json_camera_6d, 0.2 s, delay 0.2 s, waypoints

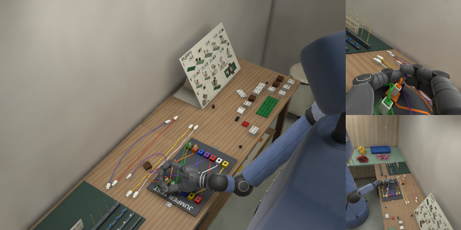R -59 257 1731, -94 -8 33, 20 -92 35, 0, tips 0 -11 159, 15 1 156, -15 15 161. Base. Camera 1445, -1 -72 -69
{"arm": {"position": [-0.059, 0.257, 1.731], "rotation": [-0.272, -0.395, -0.878, 0.197, -0.916, 0.351], "gripper": 0.000, "thumb": [0.000, -0.011, 0.159], "index": [0.015, 0.001, 0.156], "middle": [-0.015, 0.015, 0.161]}, "base": [0.000, 0.000, 0.000]}

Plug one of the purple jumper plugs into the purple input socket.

{"arm": {"position": [-0.056, 0.266, 1.738], "rotation": [-0.273, -0.395, -0.877, 0.197, -0.916, 0.351], "gripper": 0.000, "thumb": [0.000, 0.008, 0.146], "index": [0.015, -0.004, 0.152], "middle": [-0.015, -0.008, 0.150]}, "base": [0.000, 0.001, 0.000]}
